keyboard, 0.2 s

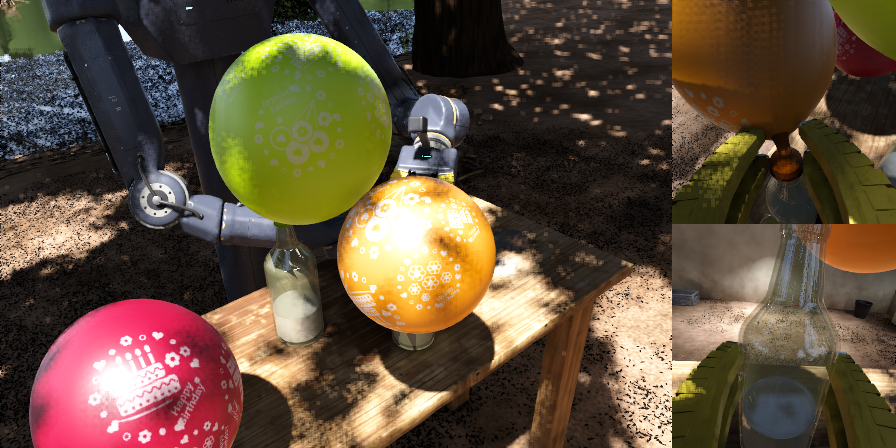R 90 538 659, 50 9 -86, -86 0 -50, 68. L 83 397 660, -31 40 -86, -94 -1 33, 29. Camera 616, -4 49 87, 100 8 0

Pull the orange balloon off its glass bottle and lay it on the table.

R> x9 L> d25 r8 w1 i5 q1 x29
